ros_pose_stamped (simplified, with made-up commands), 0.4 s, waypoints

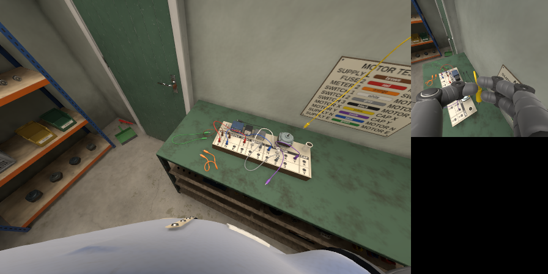R 703 -546 623, 54 55 -64, 71 -70 -1, 1, tips 0 -14 159, 15 4 160, -15 13 161. Base. Camera 131 -3 753, 60 13 -79, 19 -98 -1
pose: {position: {x: 0.7026, y: -0.5455, z: 0.6235}, orientation: {x: -0.836, y: -0.348, z: -0.390, w: 0.166}}
gripper: {position: 0.0005}
thumb: {thumb_x: 0.0000, thumb_y: -0.0142, thumb_z: 0.1590}
index: {index_x: 0.0152, index_y: 0.0044, index_z: 0.1601}
middle: {middle_x: -0.0152, middle_y: 0.0133, middle_z: 0.1610}
base: {forward: 0.0000, left: 0.0000, turn_left: 0.000}

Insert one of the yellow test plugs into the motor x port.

pose: {position: {x: 0.6984, y: -0.5372, z: 0.6286}, orientation: {x: -0.838, y: -0.350, z: -0.386, w: 0.164}}
gripper: {position: 0.0000}
thumb: {thumb_x: 0.0000, thumb_y: -0.0111, thumb_z: 0.1570}
index: {index_x: 0.0152, index_y: 0.0019, index_z: 0.1586}
middle: {middle_x: -0.0152, middle_y: 0.0068, middle_z: 0.1577}
base: {forward: -0.0111, left: 0.0913, turn_left: -0.113}
